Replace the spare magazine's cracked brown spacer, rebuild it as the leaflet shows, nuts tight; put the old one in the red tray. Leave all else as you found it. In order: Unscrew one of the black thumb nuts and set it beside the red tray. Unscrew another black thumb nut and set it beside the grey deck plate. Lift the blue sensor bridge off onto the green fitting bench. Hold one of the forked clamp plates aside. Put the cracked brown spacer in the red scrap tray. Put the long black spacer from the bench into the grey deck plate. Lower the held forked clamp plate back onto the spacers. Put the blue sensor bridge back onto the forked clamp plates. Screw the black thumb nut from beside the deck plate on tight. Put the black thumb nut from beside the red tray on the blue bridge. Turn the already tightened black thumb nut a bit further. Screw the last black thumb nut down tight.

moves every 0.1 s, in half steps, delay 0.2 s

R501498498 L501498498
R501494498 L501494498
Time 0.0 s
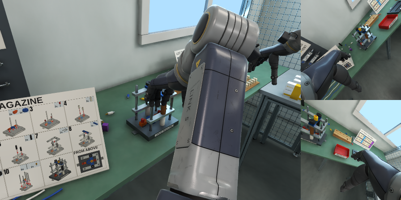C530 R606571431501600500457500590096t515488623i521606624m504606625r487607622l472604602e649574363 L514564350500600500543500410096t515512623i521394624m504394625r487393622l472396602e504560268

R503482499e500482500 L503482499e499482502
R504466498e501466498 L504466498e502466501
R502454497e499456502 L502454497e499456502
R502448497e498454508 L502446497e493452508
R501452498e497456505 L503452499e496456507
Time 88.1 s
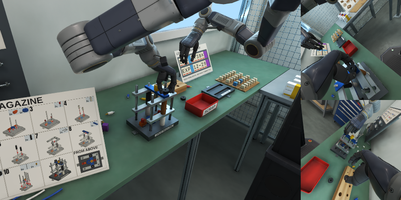C530 R550585502500600500427500432043t515518624i523575625m506576625r490540566l478539559e615551467 L517596440499600500420499440023t515471624i524433625m506434625r490458556l478459551e465530359

L503500497500416500500
L501500499500412500500t504476492i498513496m500510496r500499500
L501500499500406500500
L500500500499400501500
L500500500499394501500
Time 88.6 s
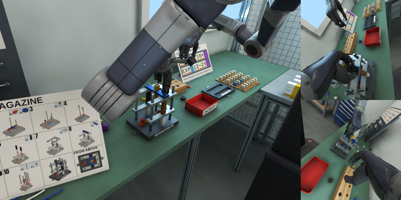C530 R550585502500600500427500432043t515518624i523575625m506576625r490540566l478539559e615551467 L517596440501600500490500400023t515472624i524433625m506434625r490457556l478458551e481548343

L500498500500408503500
L500498500500430503500
L500502497499442501500t504476492i498510497m500508497
L499504496497446500500e663504523
L502502496497460500500t504476493m500506498
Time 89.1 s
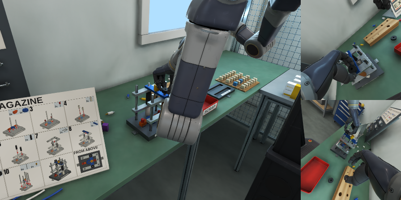C530 R550584502500600500427500432043t515518624i523575625m506576625r490540566l478539559e615551467 L517596441500600501567501425023t515473625i524435625m506436624r490457556l478458551e517565345

L501500499499478501500
L500500497499488501500
L500498497499488501500
L500496497499488501500
L500496497500490500500t504478493i499509498
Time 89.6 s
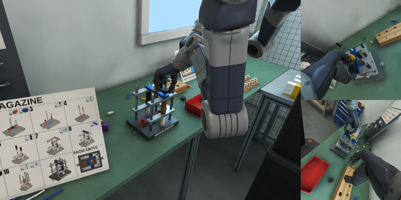C530 R550585502500600500427500432043t515518624i523575625m506576625r490540566l478539559e615550468 L517595441500600500585500447024t515473625i524435625m506435625r490457556l478458551e543564349

hold
hold
R497498494 L500502497499500501500t504480494i498508497m500506498
R487498482 L502498496499494501500m500505498
R475496466 L502492496497490500500t504481494
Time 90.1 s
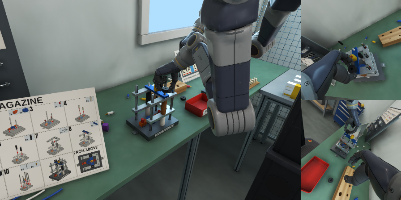C530 R550585502500600500427500432043t515518624i523575625m506576625r490540566l478539559e615550468 L517595441500600501588500453024t515473625i524435626m506435625r490457556l478458551e547563351

R459492445 L500486497499488499500t503479494
R446490428 L500482494499490499500t503477492i498512497m500508497
R438490416 L488470481500498500500t502472490i498515496m500511496e496502501
R435490410 L473458467500506500500t502471489i498517495m500512495e472510487
R435490410 L455456449499512501500t502472489e446516473
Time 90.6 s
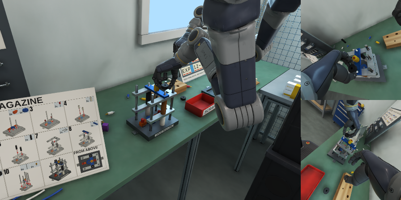C530 R539583489500600500427500432043t515518624i523575625m506576625r490540566l478539559e612554464 L517590441500600500592500461023t517471624i524433625m506434625r490457556l478458551e553561354

R438492416 L442462439499514501500t502473490i497516495e407520460
R451498434 L449478449500512500500t502475491i497515495m500511496e356516457
R466502453 L462492467501508499500t501477492i497514496m500510496e328498464
R474506465 L468500470499506499500t501478492i497513496e349480466
R476506465 L471502467499506499500t501479493m500509497e397474463
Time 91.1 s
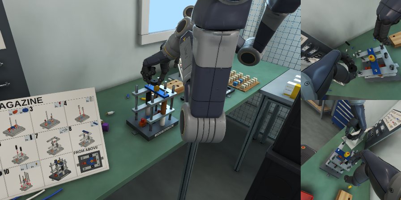C530 R524582469500600500427501432043t515518624i523575625m506576625r490540566l478539559e605557459 L505581429499600501588501453022t517471624i525433626m506434625r490457556l478458551e530566346

R474508459 L469514466499508499500t501480493i498512496
R462516443 L467542463500512500500m500508497
R454522437 L462570461499516501500
R462520448500502500500 L464588463499516499500t501478493m500509497
R476514468 L470594470500514497500t501475491i497514496m500511496
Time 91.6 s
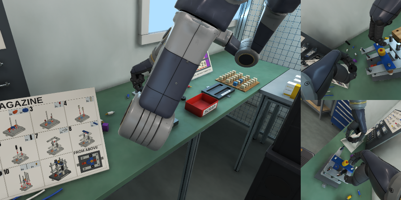C530 R515585458500600500427500432043t515518624i523575625m506576625r490540566l478539559e601558457 L496586421499600501584501446023t517471624i524433625m506434625r490457556l478458551e499557333

R492506485 L476596473500514500500i497515496
L477594475501514501500
L477592475500514500500
R503498500 L476592476500514500500t502476492i498514496
L477592478501514501500
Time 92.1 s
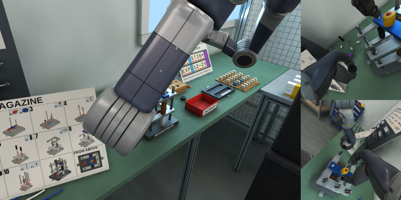C530 R509588450500600500426500432043t515518624i523575625m506576625r490540566l478539559e598558456 L486615412500600500574500433023t516471624i524433626m505434625r490457556l478458551e488546319

L481588482501510501500t502478493i498513496m501510496
L491576490500506500500t502479493m501509496
L499560496t501480493i497512496
L503540500t501480494m500509497
L503524500t501487496i498508498m500506498
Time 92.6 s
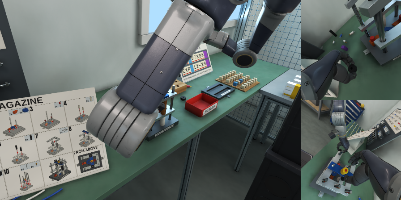C530 R509588450500600500426500432043t515518624i523575625m506576625r490540566l478539559e598558456 L481639407500600500568500426023t516471624i525433625m506434625r490457556l478458551e490547320

Lt500497500i500502500m500501500
R501500499 L500500500500498500500t500501500i501499500m500499500
L501500499t500502500i501497500m500497500
L501500499500502500500t501502500i500496500m500496500
Lt500505500i500495500m500494500r500500501l500500501
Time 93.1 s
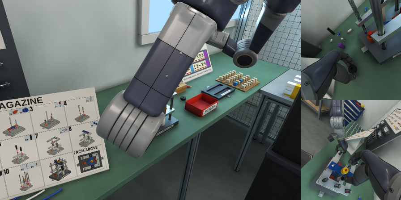C530 R509588450500600500426500432043t515518624i523575625m506576625r490540566l478539559e598558456 L481643408500600500568500427026t515473625i525433626m506434625r490457556l478458551e493550322

Lt500509500i499493500m500492500r500502503l500501504
Lm500494500r500503504l500501503
Lt500505500r500502507l501502505
Ll500500503
Lr500500504l500500503
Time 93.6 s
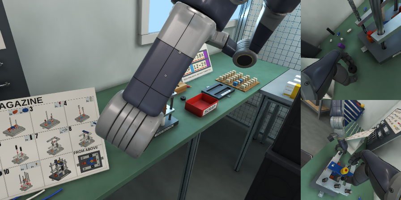C530 R509588450500600500426500432043t515518624i523575625m506576625r490540566l478539559e598558456 L481643408500600500567500426043t515482624i524424626m506424625r490459559l478459554e492550322

R503500500 Lr500500502l500500502
L501498501r500500502
hold
L503500500l501500501
hold
R504500499
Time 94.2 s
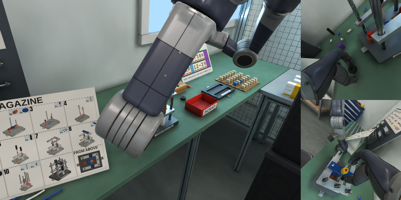C530 R509588450500600500426500432043t515518624i523575625m506576625r490540566l478539559e598558456 L481643408500600500567500426045t515483625i524423626m506424625r490460566l478460558e492550322

R504510499 L503486500l500501501
R503524500e506500500 L503468500t500499500i499501500m500501500
R503536500 L500446497
R503542500 L495428497
R504542499 L488414495t500499500
R504534499t500502500i500498500m500498500 L482406492
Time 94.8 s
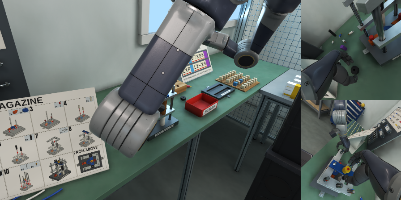C530 R509593451500600500426500432043t515518624i523575625m506576625r490540566l478539559e599558455 L481637408500600500568500426044t515483625i524424626m506424625r490460566l478461560e490547320

R501520499500498500500t500510500i500490500m500490500 L479402492
R501508499t500512500i500488500m500488500 L479402492
Rt500503500i500499500m500499500 L479404492e463442482
Rt500504499i500499499m500499499r500500499l501500499 L476404492e463436485
R504498502500502500500t501510497i499496498m500497498r500500497l501500497 L474402491e465432485
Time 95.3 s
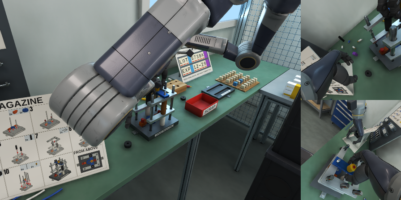C530 R509601450501600500427500431029t515525624i524569626m506569626r490540566l478539559e600559453 L476611406500600500568500426043t515482625i523424626m506425625r490460566l478461560e480534313

Rt501514496i499493498m500494497 L474404491e468428486
Rr500500497 L476408492e472428487
R503498500t501514496i499490498m499491497r500500497l500500498 L476414492e478428487
Rl500500498 L482432492e486440491
Rr500500497l500501498 L488452495e492458494
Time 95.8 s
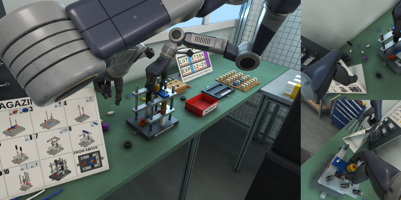C530 R509601450501600500427500432026t515528623i523569625m507569624r490540563l479539556e600560453 L468584404500600500567500426043t515482625i523424626m506425625r490460566l478461560e471515308

Rm500492498r500500497l501501498 L495474497e494476500
L500490500
Rr500501497l500501498
hold
hold
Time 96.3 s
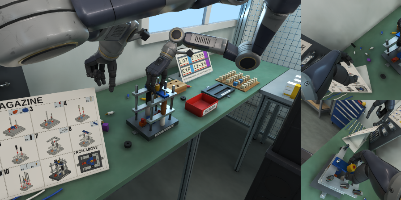C530 R509601450501600500427500432025t515528624i523568625m506568625r490540559l479540553e600560453 L464573402500600500567500426043t515482625i523424626m506425625r490460566l478461560e469504307

Ri499491498r499501499l500501499
hold
hold
Rr500502499
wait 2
Re502496509
R503498500e508488527
Re512478546
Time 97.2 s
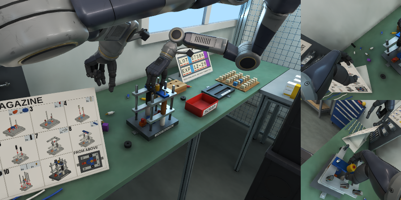C530 R509601450501600500427500432025t515528624i523568625m506568625r490543556l478542551e600560453 L464573402500600500568500426043t515482625i523424626m506425625r490460566l478461560e469504307

Re513470556
Re511464560
R503498500e507458561
Re504454561
Re498448561
